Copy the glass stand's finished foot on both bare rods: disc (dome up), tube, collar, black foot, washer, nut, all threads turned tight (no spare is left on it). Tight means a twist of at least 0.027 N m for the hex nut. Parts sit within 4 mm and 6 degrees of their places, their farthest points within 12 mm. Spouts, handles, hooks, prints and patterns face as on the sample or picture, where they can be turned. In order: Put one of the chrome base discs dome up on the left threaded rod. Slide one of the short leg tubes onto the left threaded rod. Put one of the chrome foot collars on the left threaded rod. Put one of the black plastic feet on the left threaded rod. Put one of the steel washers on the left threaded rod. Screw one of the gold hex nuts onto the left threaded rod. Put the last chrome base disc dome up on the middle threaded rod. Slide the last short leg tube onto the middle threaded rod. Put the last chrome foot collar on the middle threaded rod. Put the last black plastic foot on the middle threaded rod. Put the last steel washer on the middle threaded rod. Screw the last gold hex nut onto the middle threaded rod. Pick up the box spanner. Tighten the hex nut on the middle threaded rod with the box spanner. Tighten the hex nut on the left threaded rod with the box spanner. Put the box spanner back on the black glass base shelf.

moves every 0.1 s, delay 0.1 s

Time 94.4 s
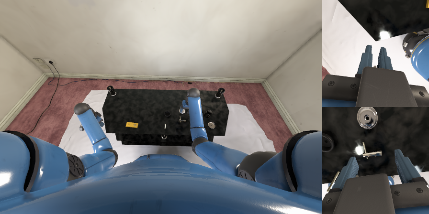C558 R552694357500600500600500501076e556647280 L387692326500600500589500454016e436650262 E500558

B508453545
B506460539
B505467532
B504475524
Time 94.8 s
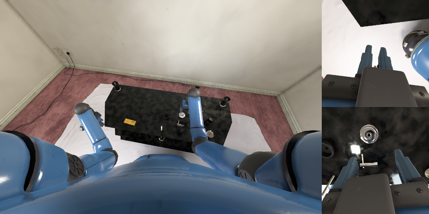C558 R552694357500600500600500501076e553647278 L387692326500600500589500454016e433650263 E500559

B502484516
B501493508
hold
hold
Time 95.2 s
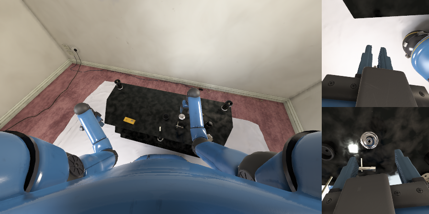C558 R551694357500600500600500501076e553647278 L387692326500600500589500454016e433650263 E500559

hold
hold
R499509501
R496519502
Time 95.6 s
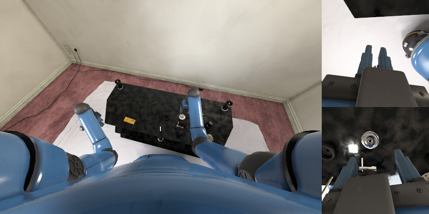C558 R552694357500600500600500501076e554647278 L388692326500600500589500454016e433650263 E500558

R494528503500499500500
R493532503
R494528502
R496519502
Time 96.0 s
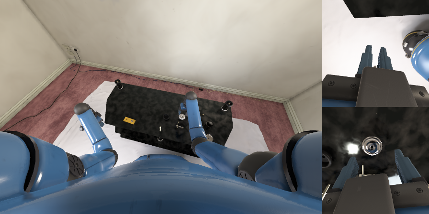C558 R550705358500600499600500502076e553647279 L388692326500600500589500454016e433650263 E500558

R498510501
hold
hold
hold
